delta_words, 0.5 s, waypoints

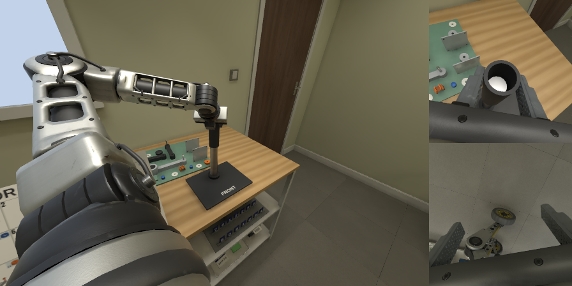R 336 501 -465, 0 100 0, -42 0 -91, 110. L -2 222 540, 10 64 76, 99 0 -13, 44. Base. Head 55 30. Camera 1292, 0 50 87, 100 0 0

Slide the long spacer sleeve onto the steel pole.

R right 0 L down 110 away 1 tipaway 0 close 10
